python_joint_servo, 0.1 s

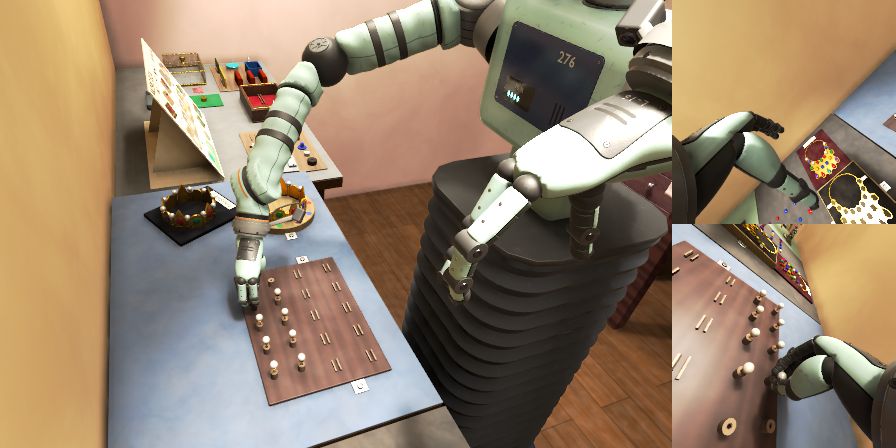R joints 67 31 -92 66 106 -29 -16, 522 -51 34, 0 0 -100, 47 88 0, 3, tips 13 33 104, 20 48 105, 5 49 105. L joints 85 104 -60 115 119 -85 60, 420 373 462, 0 0 -100, -100 0 0, 81, tips 13 10 103, 18 -89 104, 3 -90 105. Torso joints 387. Base. Camera 615 533 651, -31 -73 -61, -94 34 6
right.servo_j([1.168, 0.547, -1.599, 1.150, 1.846, -0.498, -0.287])
right.gripper.move(0.003)
right.move_thumb(0.013, 0.033, 0.104)
right.move_index(0.020, 0.048, 0.105)
right.move_middle(0.005, 0.049, 0.105)
left.servo_j([1.489, 1.824, -1.055, 2.001, 2.084, -1.488, 1.046])
left.gripper.move(0.081)
left.move_thumb(0.013, 0.010, 0.103)
left.move_index(0.018, -0.089, 0.104)
left.move_middle(0.003, -0.090, 0.105)
torso.move(0.387)
base.move(0.000, 0.000, 0.000)

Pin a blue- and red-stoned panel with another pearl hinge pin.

right.servo_j([1.172, 0.551, -1.603, 1.159, 1.840, -0.496, -0.276])
right.gripper.move(0.001)
right.move_thumb(0.013, 0.034, 0.104)
right.move_index(0.020, 0.047, 0.104)
right.move_middle(0.005, 0.047, 0.105)
